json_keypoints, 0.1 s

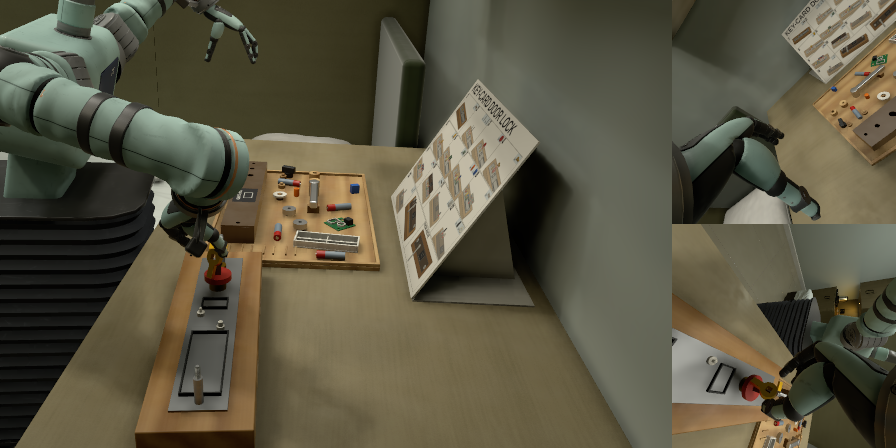R 359 -553 940, 41 40 -82, -80 59 -11, 23, tips 13 14 104, 13 63 105, 5 37 62. L 383 131 1068, 0 0 -100, -100 0 0, 81, tips 13 10 103, 18 -89 104, 3 -90 105. Base. Camera 411 -1320 1327, 14 90 -41, 99 -13 5
{"right": {"points": [310.6, -601.6, 1038.0, 376.4, -565.6, 942.0, 342.0, -540.5, 937.3], "thumb": [12.7, 14.4, 104.5], "index": [13.1, 63.1, 105.2], "middle": [5.3, 36.7, 62.5]}, "left": {"points": [383.2, 130.7, 1187.9, 332.6, 130.9, 1068.0, 433.2, 130.9, 1067.8], "thumb": [12.7, 10.3, 103.3], "index": [17.8, -89.0, 104.3], "middle": [3.4, -89.5, 105.2]}, "base": [0.0, 0.0, 0.000]}

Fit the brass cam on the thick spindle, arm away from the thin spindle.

{"right": {"points": [300.6, -609.8, 1028.9, 371.0, -566.1, 939.9, 341.9, -539.5, 938.6], "thumb": [12.7, 16.3, 104.5], "index": [13.1, 62.3, 105.2], "middle": [5.3, 35.8, 62.2]}, "left": {"points": [383.3, 130.8, 1187.8, 332.7, 130.9, 1067.9, 433.3, 130.9, 1067.7]}, "base": [0.0, 0.1, 0.000]}
